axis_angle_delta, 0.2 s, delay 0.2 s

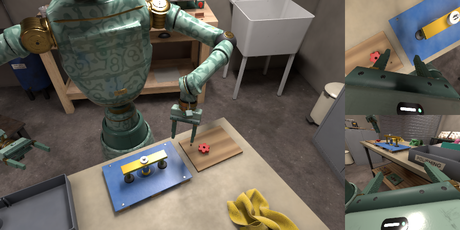R 267 -404 843, 71 70 -7, 69 -66 28, 110. L 486 146 913, 25 -26 -93, -65 -76 4, 64. Base. Camera 1001 -131 1586, -66 30 -69, 43 90 -2

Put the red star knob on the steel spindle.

right position: 0.0 0.0 0.0
left position: -1.3 9.6 -2.5; rotation: 0.60 0.71 0.36 16.0
base: 0.0 0.0 0.0
